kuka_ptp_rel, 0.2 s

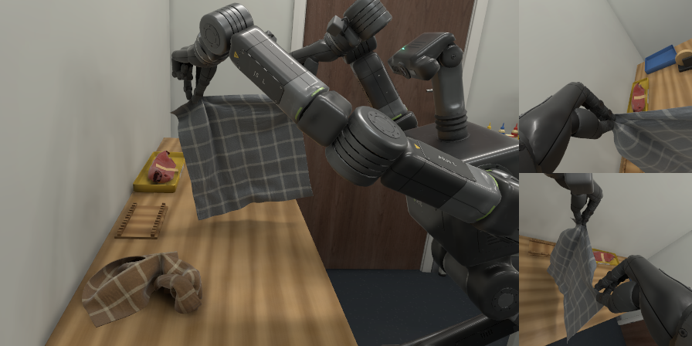R joints 165 10 -96 89 -80 112 -77, 467 -36 1101, 14 -11 -98, 79 -58 18, 0, tips 16 38 125, 27 53 126, 6 50 126, -10 43 56, -22 42 51. L joints 128 11 -68 45 113 -66 -24, 680 -37 1100, 17 -37 -91, -40 82 -41, 0, tips 13 -38 125, 24 -47 124, 5 -51 127, -10 -42 56, -22 -42 51. Torso joints 100. Base. Camera 625 873 1231, -10 -94 -32, -99 8 6

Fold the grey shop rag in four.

R: PTP_REL {A1 -0.19, A2 -3.78, A3 -0.54, A4 -3.32, A5 0.36, A6 -1.06, A7 -0.31}
L: PTP_REL {A1 -0.45, A2 1.79, A3 0.92, A4 -0.93, A5 0.75, A6 -2.96, A7 -2.92}
SET_torso({t1 1.5})
